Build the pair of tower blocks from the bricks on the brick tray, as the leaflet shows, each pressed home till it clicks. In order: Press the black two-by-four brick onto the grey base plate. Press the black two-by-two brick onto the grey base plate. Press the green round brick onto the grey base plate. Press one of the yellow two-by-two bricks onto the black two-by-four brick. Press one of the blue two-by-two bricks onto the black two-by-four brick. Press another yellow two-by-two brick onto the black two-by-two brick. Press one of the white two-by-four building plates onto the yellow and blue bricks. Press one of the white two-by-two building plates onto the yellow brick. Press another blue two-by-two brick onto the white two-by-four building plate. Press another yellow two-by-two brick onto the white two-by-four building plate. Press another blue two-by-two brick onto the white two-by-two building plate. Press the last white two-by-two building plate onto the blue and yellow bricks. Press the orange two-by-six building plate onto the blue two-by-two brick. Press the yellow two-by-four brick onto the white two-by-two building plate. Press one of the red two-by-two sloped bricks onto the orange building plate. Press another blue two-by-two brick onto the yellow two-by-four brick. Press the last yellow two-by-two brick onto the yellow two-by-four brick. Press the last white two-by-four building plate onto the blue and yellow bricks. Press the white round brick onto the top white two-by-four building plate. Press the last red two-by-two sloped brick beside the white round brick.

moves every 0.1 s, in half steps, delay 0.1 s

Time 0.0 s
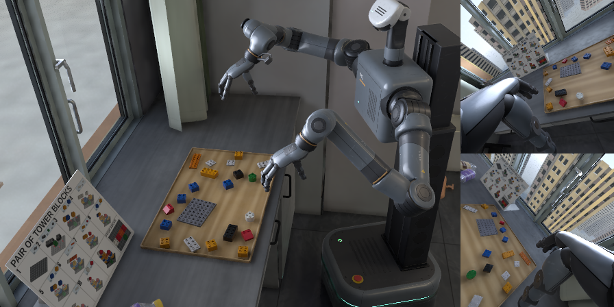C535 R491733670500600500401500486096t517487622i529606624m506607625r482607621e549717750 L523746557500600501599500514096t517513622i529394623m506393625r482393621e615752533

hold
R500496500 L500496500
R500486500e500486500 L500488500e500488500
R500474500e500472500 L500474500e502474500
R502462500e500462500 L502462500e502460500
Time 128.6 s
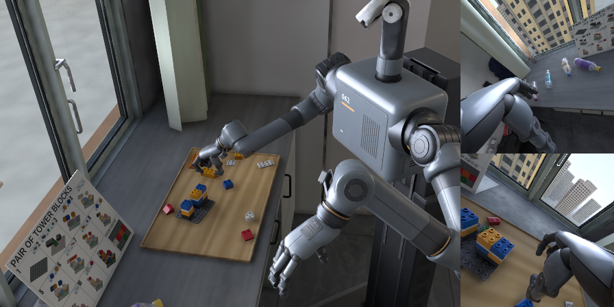C535 R463793635499600500409499542018t518522608i526569608m506544573r487540566e570732654 L521706431499600501591500541096t517513622i529394623m506393625r482393621e616712433

R545526598500498500500t499498500i500502501m500500502r500500501
R546528597500498500500t499498500m500500501e546460524
R545528595500496500500m500500501
R541530586
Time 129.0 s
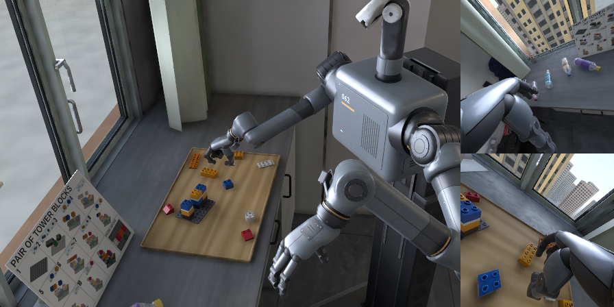C535 R473799656499600500408499539019t517521607i526571609m506544575r487540567e581724659 L521706431499600501591500541096t517513622i529394623m506393625r482393621e616712433

R536532575500498500500
R526532555
R518530539
R508520519
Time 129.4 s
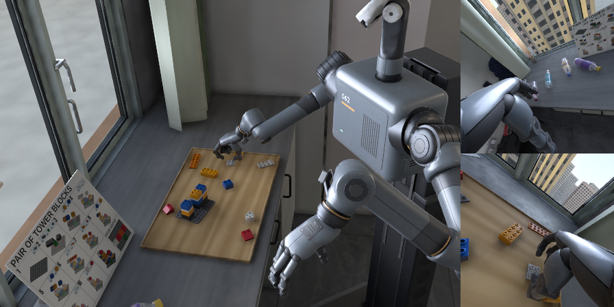C535 R479806669499600500408499538020t517521607i526571609m506544575r487540567e584721660 L521706431499600501591500541096t517513622i529394623m506393625r482393621e616712433

hold
R502500499
hold
R500500500t500502500i500498500
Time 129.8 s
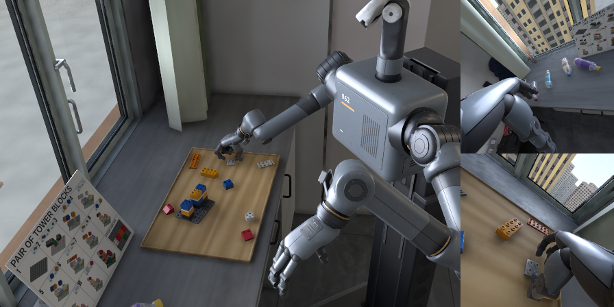C535 R480807669499600500408499538020t517521607i526571609m506544575r487540567e584722660 L521706431499600501591500541096t517513622i529394623m506393625r482393621e616712433

R502508499t500504500i499495500
R503514498499500498500t500504500
R502512499t500504500i499495500
R500508500i499495500
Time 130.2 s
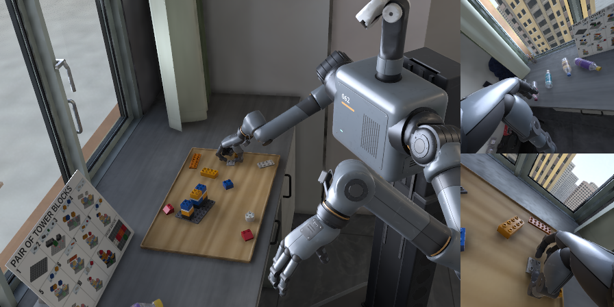C535 R480809669500600500408500538013t517525607i526566609m506544575r487540567e584723659 L521706431499600501591500541096t517513622i529394623m506393625r482393621e616712433

Rt500502500i499495500
R500502500t500502500i499495500
R500502500t500503500i499495500
R500504500t500504500i499495500
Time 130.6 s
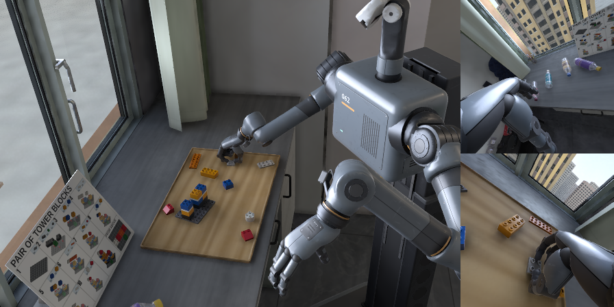C535 R480809669500600500408500538008t517527607i525560609m506544575r487540567e583723659 L521706431499600501591500541096t517513622i529394623m506393625r482393621e616712433

Rt501500500i500499500
Rt501502499i500498498m500500498r500500498
Rm500500497r500500497
Rt501504499i500496498m500500497r500500497
R500498500m500500497r500500497
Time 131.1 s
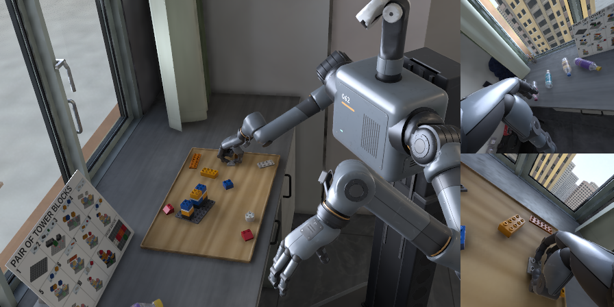C535 R480810669500600500408500538007t517528608i525560609m506544573r487540564e583723659 L521706431499600501591500541096t517513622i529394623m506393625r482393621e616712433

R500492500
R497482492m500500497r500500497
R492470481500504500500
R483462458500508500500
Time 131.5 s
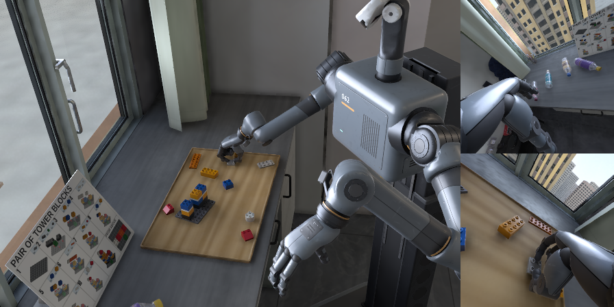C535 R480807668500600500408500539007t517528608i525560609m506544569r487540561e584722659 L521706431499600501591500541096t517513622i529394623m506393625r482393621e616712433

R474460435500512500500m500500498r500501499
R463458416500514500500e475528486
R459458407500514500500
R456458403500516500500
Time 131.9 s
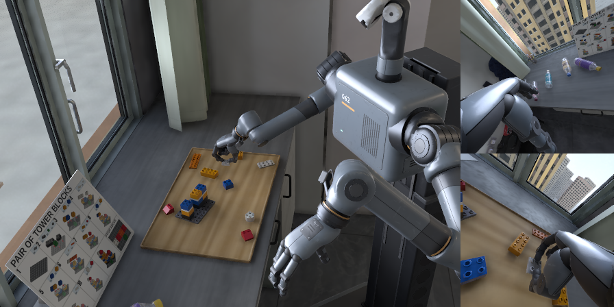C535 R473798653500600500412500547007t517528608i525560609m506544567r487541560e580728656 L521706431499600501591500541096t517513622i529394623m506393625r482393621e616712433

R459462404499516498500
R459464404500516497500
R458466402500516497500
R457468401500518500500e424540455
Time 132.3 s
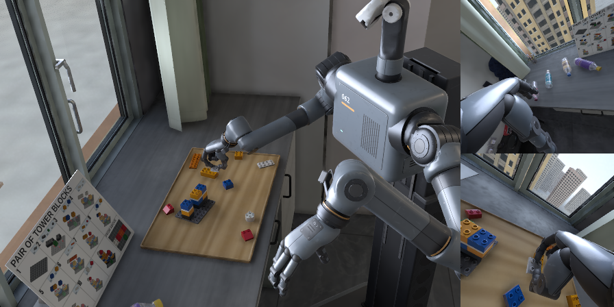C535 R464790632500600500418500558007t517528608i525560609m506544567r487541560e567738648 L521706431499600500591500541096t517513622i529394623m506393625r482393621e616712433

R459474404500516500500
R463486416500514500500
R470498433499512498500
R479514463
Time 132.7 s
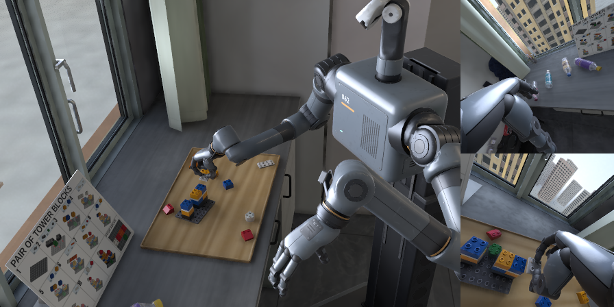C535 R456786613500600500426500567007t517528608i525560609m506544567r487541560e553744637 L521706431499600501591500541096t517513622i529394623m506393625r482393621e616712433

R488524494500502500500
R497518507
R501506504
hold
